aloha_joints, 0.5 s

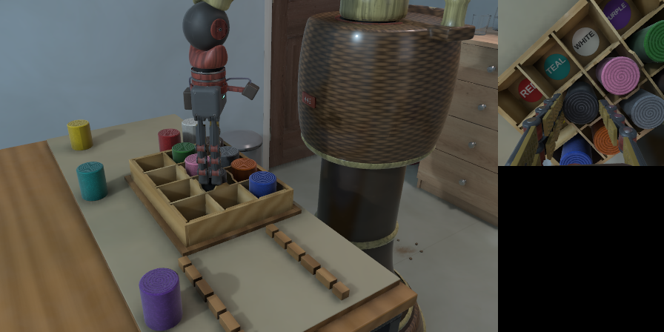R joints -16 25 49 87 0 18 46, 509 138 861, 0 0 -100, -50 -87 0, 54. Torso joints 366. Base. Camera 757 877 1257, -36 -81 -45, -91 41 0
[-0.280, 0.443, 0.859, 1.514, -0.002, 0.323, 0.805, 0.41, 0.366, 0.000, 0.000, 0.000]

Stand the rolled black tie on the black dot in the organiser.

[-0.283, 0.441, 0.863, 1.518, -0.021, 0.312, 0.825, 0.56, 0.366, 0.000, 0.000, 0.000]
